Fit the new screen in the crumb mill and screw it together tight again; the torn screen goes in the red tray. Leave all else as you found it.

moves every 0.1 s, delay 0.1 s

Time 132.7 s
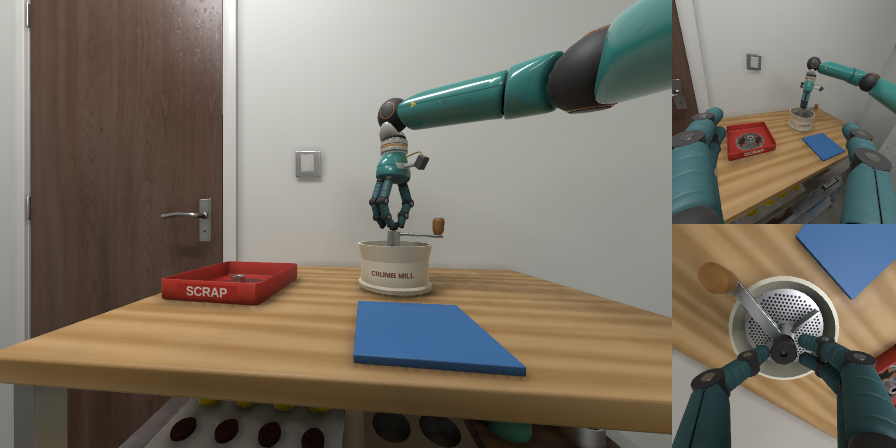C500 R533499374500600500426500433031t500476645i512523646m488524646e583452321 L423457285559507580580491441126t500575645i512426647m488426647e375515199 E475500

R499500501500445500500t500499500
R499500500500445500500i500501500e499501501
R499500500500445500500
R499500499500446500500
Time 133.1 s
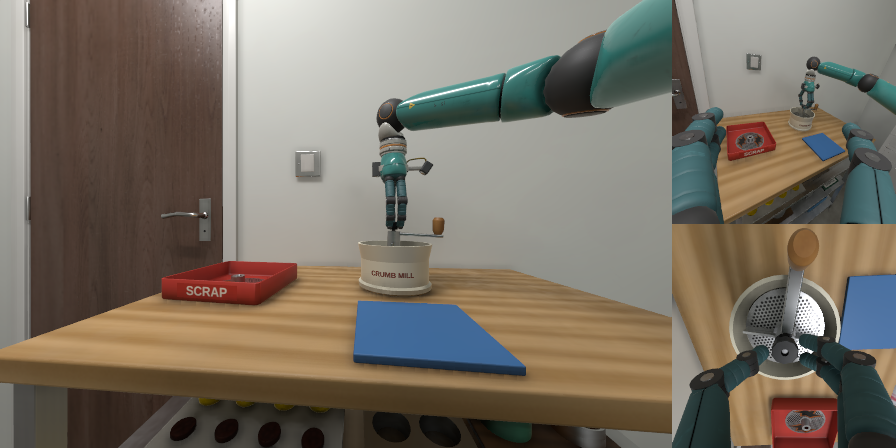C500 R532499375500600500498500400033t500475645i512525646m488525646e582454321 L423457285559507580580491441126t500575645i512426647m488426647e375515199 E475500

R499500499499445500500
R499500500500445500500
R499500500500445500500e499498500
R500500499500445500500
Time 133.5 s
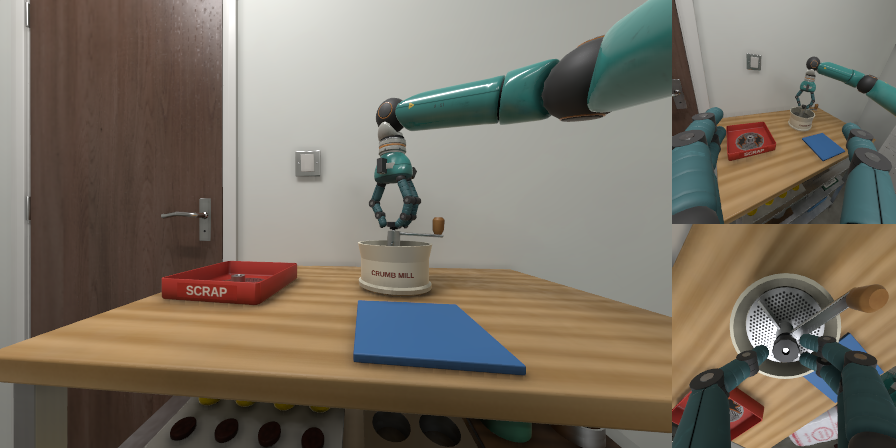C500 R532499375500600500571500429033t500475645i512525646m488525646e582455322 L423456285559507580580491441126t500575645i512426647m488426647e375515199 E475500

R500500499500445500500
R500501499500445500500
R500500500500445500500
R500500499500446500500
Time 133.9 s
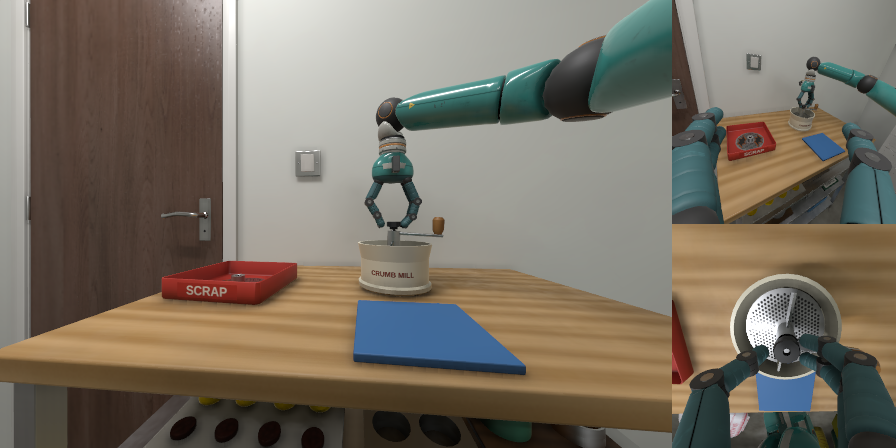C500 R532499374500600500600500503033t500475645i512525646m488525646e582455322 L423456285559507580580491441126t500575645i512426647m488426647e375515200 E475500

R500500499500445500500
R501500499500446500500
R501500499500445500500e501500500
R501500500500445499500
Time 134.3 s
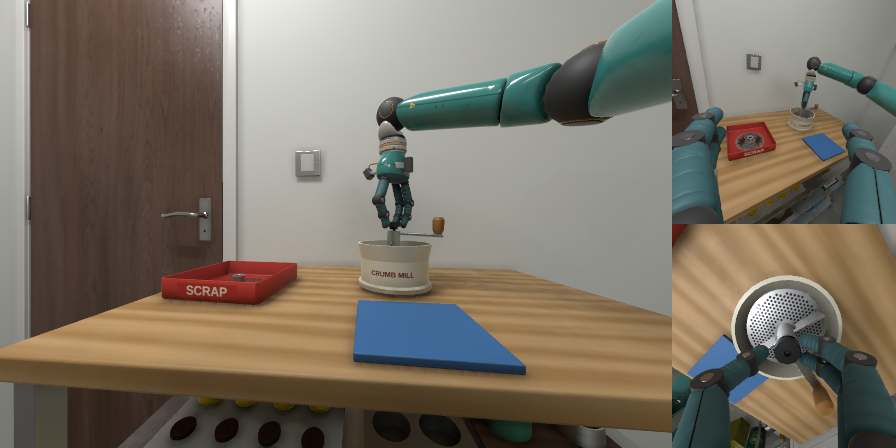C500 R532498374500600500567500574033t500475645i512525646m488525646e583456322 L423456285559507580580491441126t500575645i512426647m488426647e375515200 E475500

R500500500500446499500
R500501500499447500500
R501500500499457500500
R501500500500469500500
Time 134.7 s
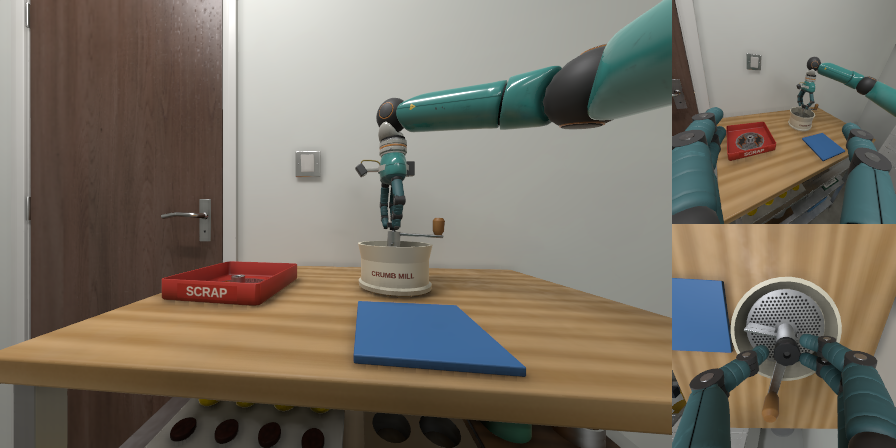C500 R532499374500600500495500600033t500475645i512525646m488525646e583457322 L423457285559507580580491441126t500575645i512426647m488426647e376515199 E475500

R500499500500482500500
R500500500500492500500
R500500500
hold
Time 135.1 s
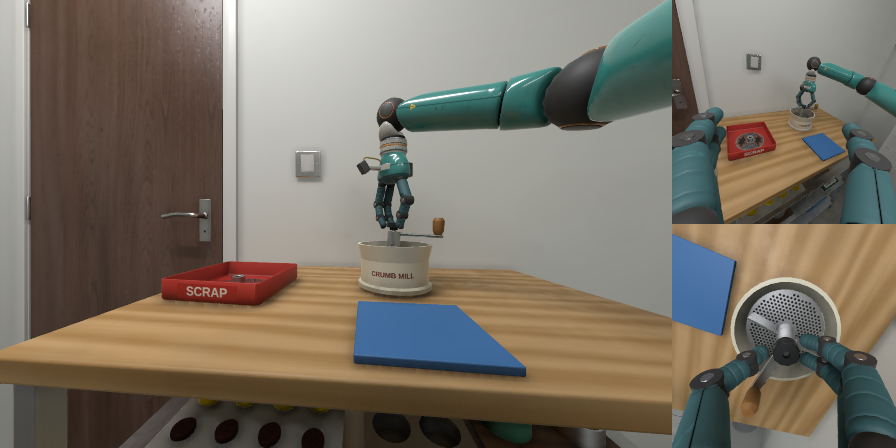C500 R532499374500600500472500596033t500475645i512525646m488525646e583458322 L423457285559507580580491441126t500575645i512426647m488426647e376515199 E475500

hold
Rt500507500i500492500m500492500
R500500500500501500500t500502500i500498500m500498500
R501500500500503500500t500510497i500492498m500492498
R501500500500506500500t500518493i500487495m500486495
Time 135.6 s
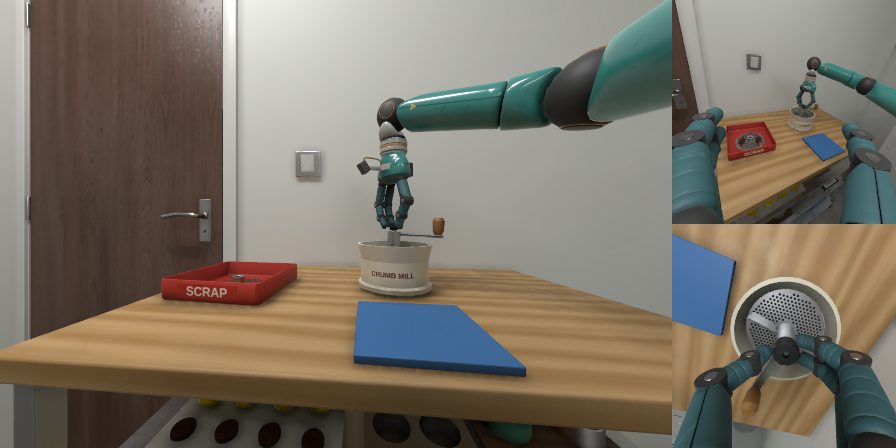C500 R533499374500600500473500596026t500478645i512521646m488522647e583458322 L423457285559507580580491441126t500575645i512426647m488426647e376515199 E475500

R500500500500514500500t500520491i500485494m500483494e500497499
R500499500500525500500t500514495i500490497m500487496
R500499500500539500500t500515495i500489497m500486496
R499499500500549500500
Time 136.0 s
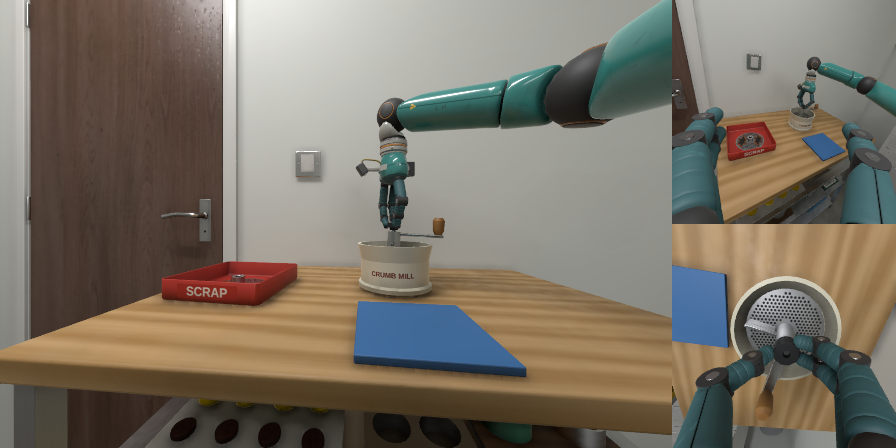C500 R533499374500600500501500600021t500482644i512519645m488520646e583457322 L423457285559507580580491441126t500575645i512426647m488426647e376515199 E475500

R499500500500554500500t500517493i500486496m500484495
R500500500501556500500t500519492i500485495m500482494e500496499
R500500500501557500500t500520491i500484494m500481493
R500500500500556500500t500522489i500483493m500480492
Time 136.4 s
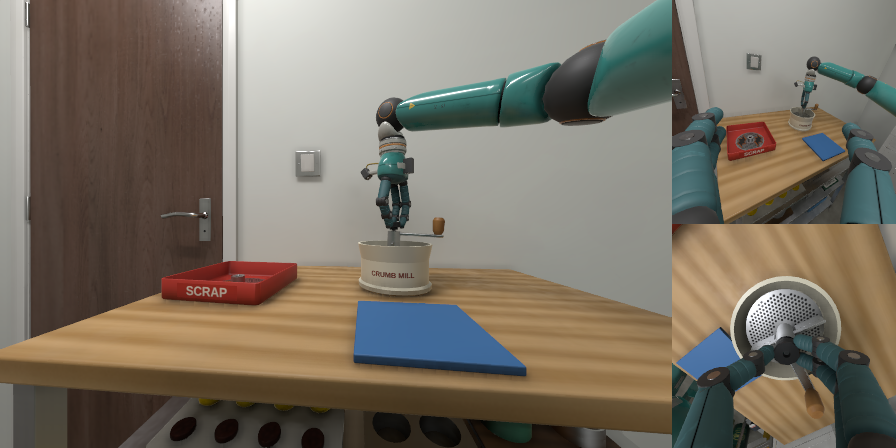C500 R532499374500600501572500569020t500482644i512518646m488520646e583456322 L423457285559507580580491441126t500575645i512426647m488426647e375515199 E475500

R500500500500556500500
R500500500500556500500
R500500500500556500500e499495499
R500500499500556500500
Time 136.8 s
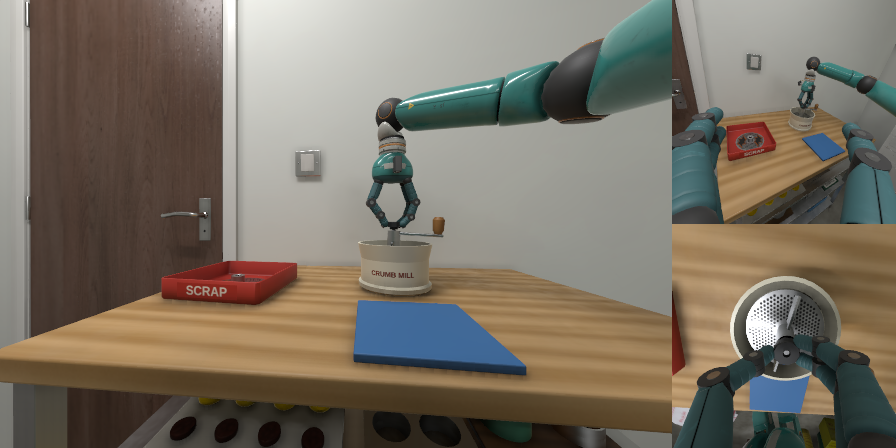C500 R532499375500600500600500493020t500482644i512518646m488520646e582455322 L423456285559507580580491441126t500575645i512426647m488426647e375515199 E475500

R500499499500556500500
R500499499500556500500
R500500499500556500500
R500500499501556500500
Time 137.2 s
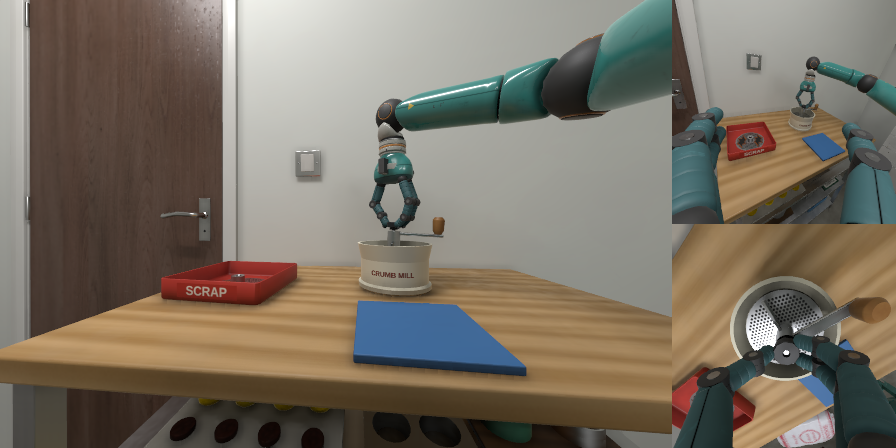C500 R533499375500600500562500422020t500482644i512518646m488519646e582454321 L423457285559507580580491441126t500575645i512426647m488426647e375515199 E475500

R500499498501555500500
R500499498500555500500
R500500498500556501500e502496498
R499499498500556500500
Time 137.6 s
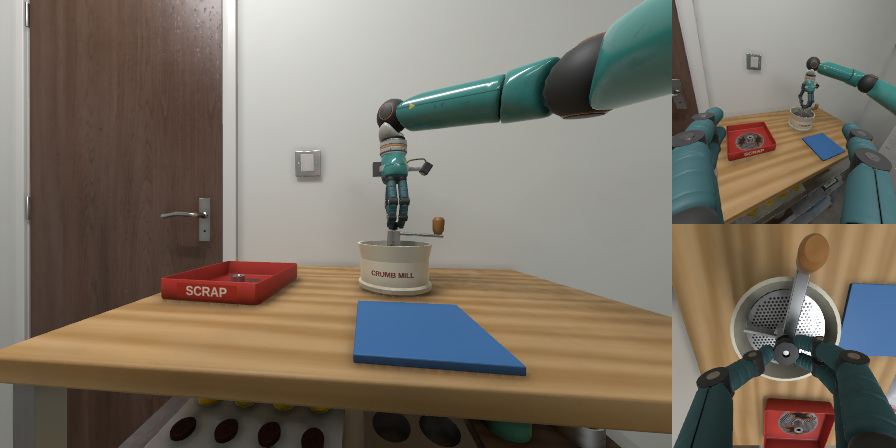C500 R533499375500600500484500401020t500482644i512518645m488519646e582454321 L423457285559507580580491441126t500575645i512426647m488426647e375515199 E475500

R499499498500555500500
R499500499500556500500
R499499498501556500500
R499499498501556500500e501495498
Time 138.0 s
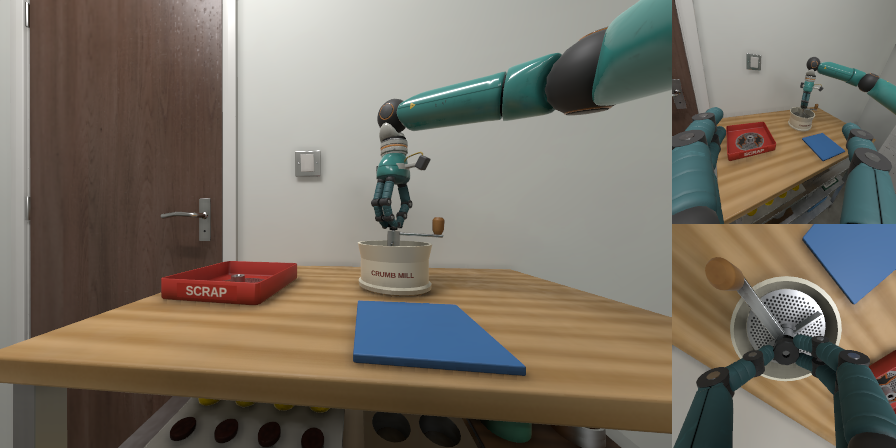C500 R533499375500600500417500445020t500482644i512518645m488519646e583453321 L423457285559507580580491441126t500575645i512426647m488426647e375515199 E475500

R499500499500556501500
R499499499500554501500
R499499499500544500500
R499499499500531500500
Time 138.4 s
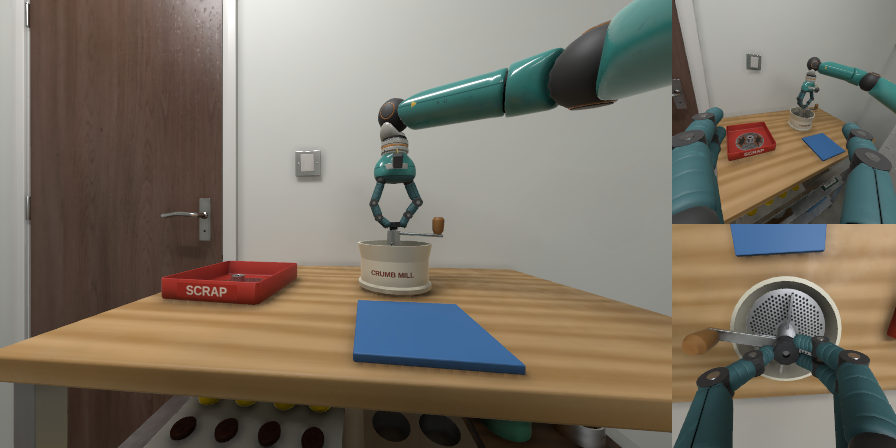C500 R533499374500600500402500521020t500482644i512518645m488519646e583451320 L423456285559507580580491441126t500575645i512426647m488426647e375515200 E475500

R499499500500517500500
hold
hold
Rt500517493i500488496m500486495
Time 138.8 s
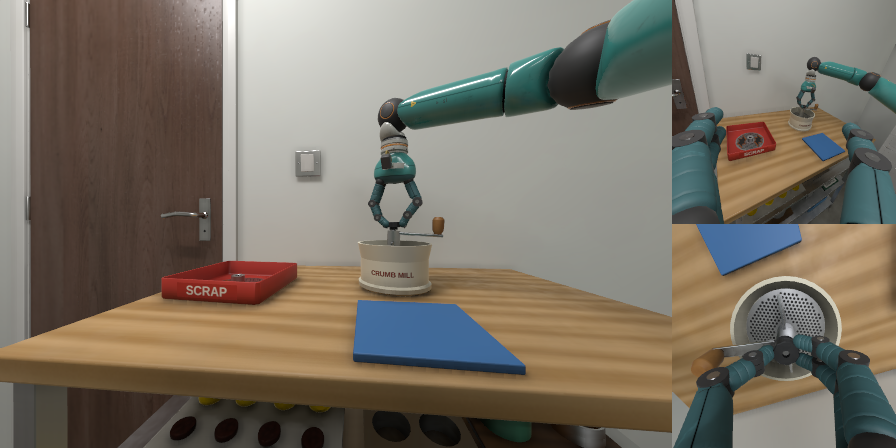C500 R533499374500600500409500541020t500482644i512518645m488519646e583451320 L423456285559507580580491441126t500575645i512426647m488426647e375515199 E475500

R499499500500499500500t500506498i500496499m500495499
R499499500500498500500t500499500i500501500m500501500
R500500500500494500500t500498500i500502500m500502500
R500500500500481500500t500498500i500503500m500503500
R500500500500467500500t500498500i500503500m500503500
